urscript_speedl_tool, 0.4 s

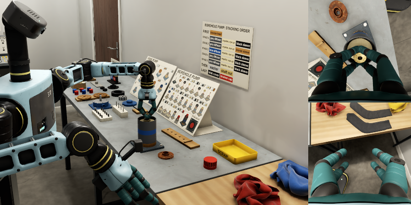R -24 467 725, 62 77 18, 27 0 -96, 56, tips 19 -36 131, 19 36 131, -19 36 131, -19 -36 131. L -31 548 1538, 0 100 0, -100 0 0, 0, tips 20 3 129, 19 -7 131, -19 -4 131, -19 6 131. Base. Camera 708, 0 30 95, 100 0 0

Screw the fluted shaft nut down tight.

speedl(in_tool([0.000, 0.000, 0.000, 0.00, 0.00, 0.00]), a=5) # right
rq_move(125) # right
set_thumb([0.000, 0.000, 0.000]) # right
set_index([0.000, 0.000, 0.000]) # right
set_middle([0.000, 0.000, 0.000]) # right
set_ring([0.000, 0.000, 0.000]) # right
speedl(in_tool([-0.001, 0.001, 0.000, 0.00, 0.00, -0.76]), a=5) # left
rq_move(215) # left
set_thumb([0.001, 0.093, 0.045]) # left
set_index([0.000, -0.126, 0.079]) # left
set_middle([0.000, -0.129, 0.083]) # left
set_ring([0.000, 0.132, 0.084]) # left
set_base([0.000, 0.000, 0.000])
